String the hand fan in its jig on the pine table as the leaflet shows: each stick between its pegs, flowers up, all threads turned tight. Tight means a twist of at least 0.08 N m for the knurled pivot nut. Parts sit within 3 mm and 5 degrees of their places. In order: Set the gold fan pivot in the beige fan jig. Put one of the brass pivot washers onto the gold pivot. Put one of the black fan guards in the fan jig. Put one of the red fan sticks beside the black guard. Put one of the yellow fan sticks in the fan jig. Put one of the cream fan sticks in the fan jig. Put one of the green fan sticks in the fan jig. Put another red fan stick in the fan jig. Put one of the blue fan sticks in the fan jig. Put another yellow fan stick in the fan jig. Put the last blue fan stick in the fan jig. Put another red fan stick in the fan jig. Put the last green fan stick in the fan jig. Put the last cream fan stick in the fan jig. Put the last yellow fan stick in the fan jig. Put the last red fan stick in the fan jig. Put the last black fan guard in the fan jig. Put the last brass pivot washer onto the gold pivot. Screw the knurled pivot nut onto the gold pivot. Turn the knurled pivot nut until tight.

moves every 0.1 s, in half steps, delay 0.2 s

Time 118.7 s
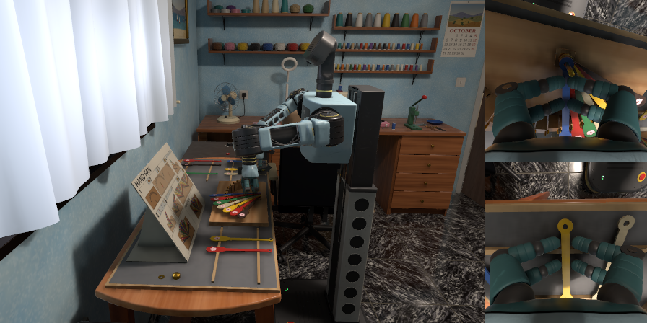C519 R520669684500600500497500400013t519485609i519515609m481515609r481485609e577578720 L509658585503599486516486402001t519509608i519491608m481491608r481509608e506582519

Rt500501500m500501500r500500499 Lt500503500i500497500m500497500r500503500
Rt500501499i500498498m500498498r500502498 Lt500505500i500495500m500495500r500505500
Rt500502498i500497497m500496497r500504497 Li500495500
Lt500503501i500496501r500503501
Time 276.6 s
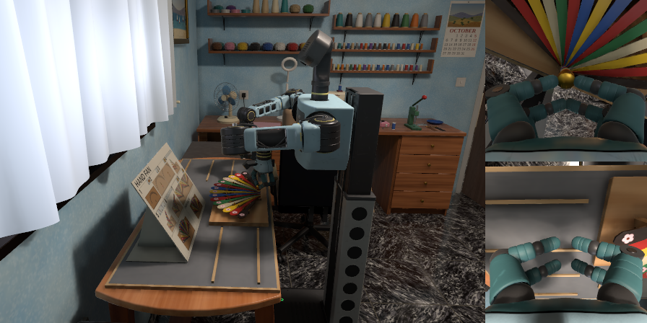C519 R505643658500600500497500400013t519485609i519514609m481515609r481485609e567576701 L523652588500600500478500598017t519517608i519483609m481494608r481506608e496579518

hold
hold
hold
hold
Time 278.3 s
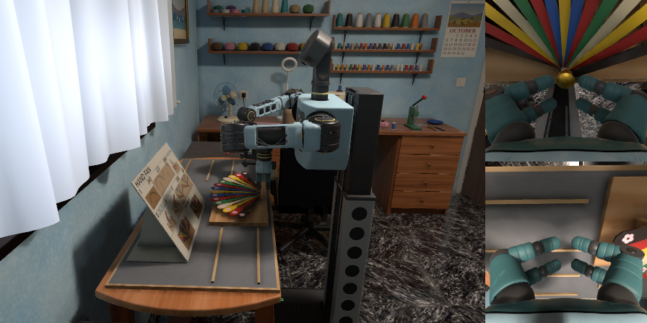C519 R505643658500600500497500400013t519485609i519514609m481515609r481485609e567576701 L523652587500600500500500600028t519522610i519478609m481479609r481521609e496578518

L489498520502344501500
L485500516500340500500e502520504
L481500510500340500500e502516501
L478500505500340500500
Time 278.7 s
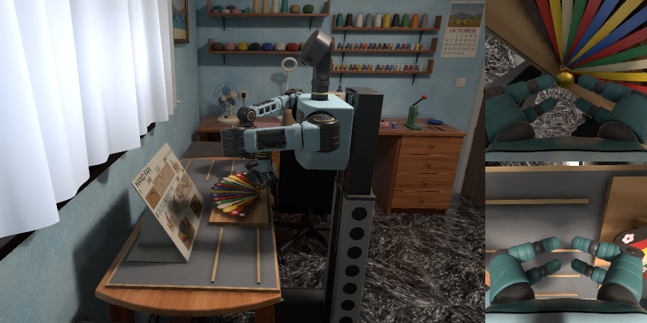C519 R505643658500600500497500400013t519485609i519514609m481515609r481485609e567576701 L521652591500600500428500569027t519522610i519478609m481478609r481521609e497582519

L476498501502340501500
L475498495502340501500
L478500490500340500500
L481500485500342500500
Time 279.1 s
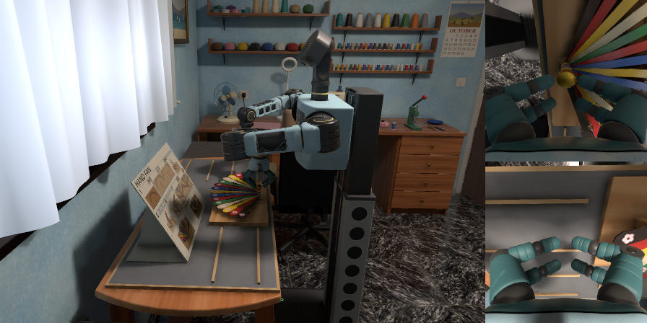C519 R505643658500600500497500400013t519485609i519514609m481515609r481485609e567576701 L518652592500600500401500489027t519522610i519478609m481478609r481521609e497585519

L484500482500342500500
L488500477500342500500
L493500474500340500500e506522471
L497500472500340500500e507524469
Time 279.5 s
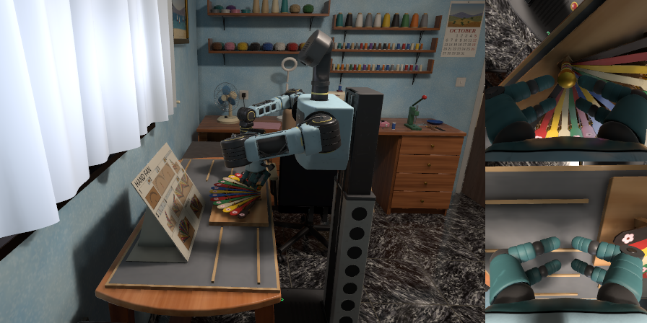C519 R505643658500600500497500400013t519485609i519514609m481515609r481485609e567576701 L514652589500600500453500412027t519522610i519478609m481478609r481521609e498590515

L501500473500340500500e508526471
L509500474500340500500e510528475
L515500476500340500500
L519500480500340500500
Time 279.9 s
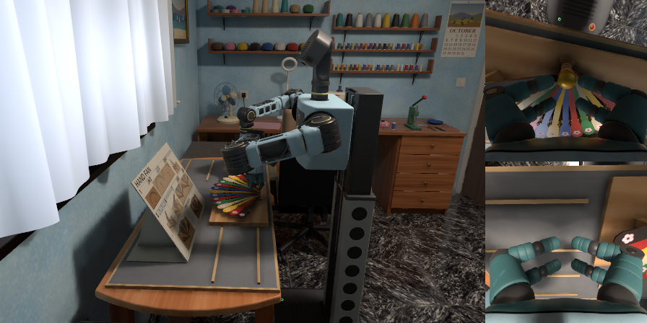C519 R505643658500600500497500400013t519485609i519514609m481515609r481485609e567576701 L514652585500600500537500407027t519522610i519478609m481478609r481521609e499594510

L521498484500342500500
L524500489500342500500
L526500493500340500500
L528504497500340500500e521546506
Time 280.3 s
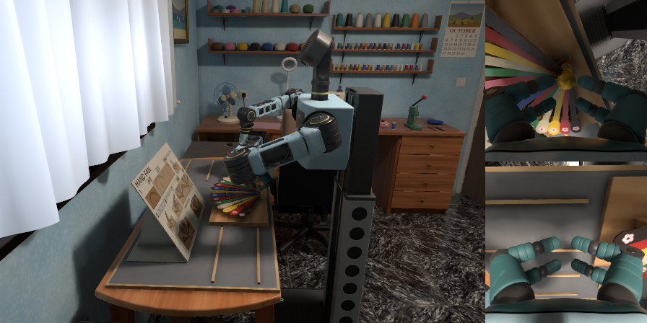C519 R505643658500600500497500400013t519485609i519514609m481515609r481485609e567576701 L516652583500600500591500458027t519522610i519478609m481478609r481521609e501598508

L527504504500340500500e521546512
L524504509499346502500
L520504511499366502500
L515504510500388500500
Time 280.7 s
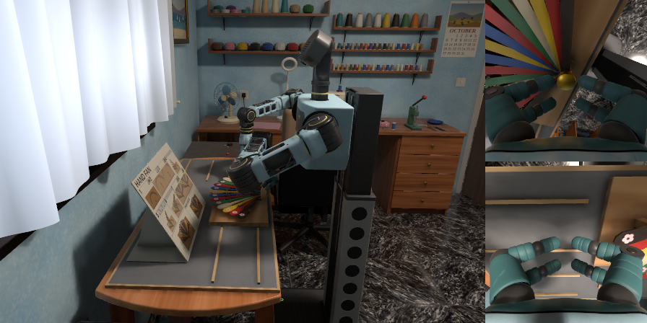C519 R505643658500600500497500400013t519485609i519514609m481515609r481485609e567576701 L520652583500600500591500542027t519522610i519478609m481478609r481521609e504606508

L512504510502404501500
L508502509502422501500e549568519
L506500505500448500500e547562518
L504500501e537546512
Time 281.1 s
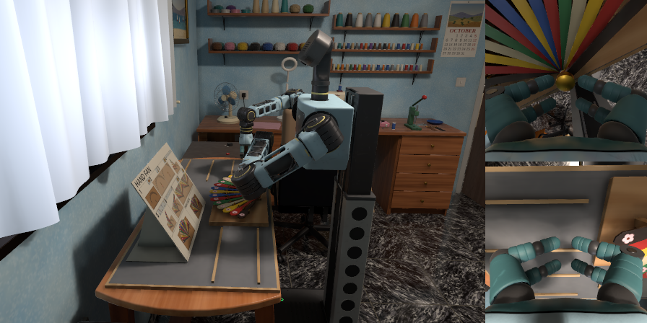C519 R505643658500600500497500400013t519485609i519514609m481515609r481485609e567576701 L522653585500600500544500590027t519522610i519478609m481478609r481521609e509614511

hold
hold
hold
hold
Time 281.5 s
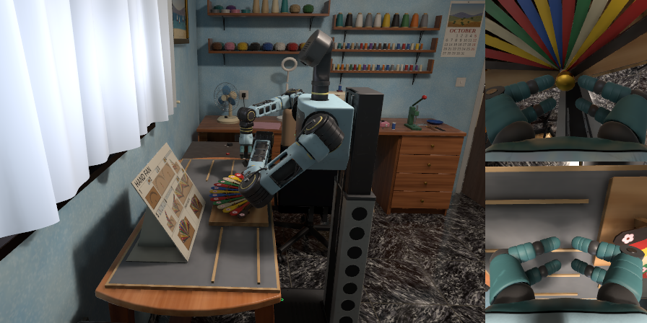C519 R505643658500600500497500400013t519485609i519514609m481515609r481485609e567576701 L523653585500600500533500594027t519522610i519478609m481478609r481521609e514620513

Lt500495500i500505500m500505500r500495500
hold
Lt500495500i500505500m500505500r500495500
Lt500494500i500505500m500505500r500495500
Lt500500499i500500499m500505500r500495500
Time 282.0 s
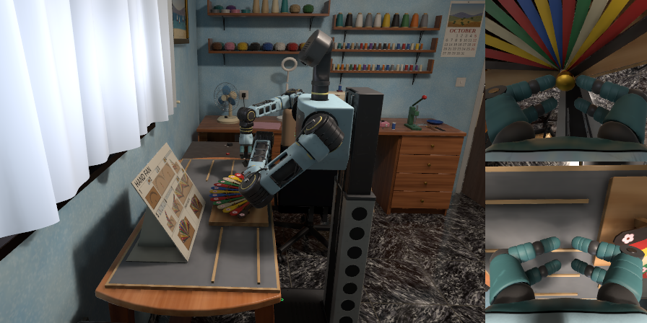C519 R505643658500600500497500400013t519485609i519514609m481515609r481485609e567576701 L523653585500600500534500594021t519518610i519481609m481481609r481518609e514620513

Li500500499m500505500r500495500
Lt500501499m500505500r500495500
Lm500505500r500495500
Lm500505500r500495500
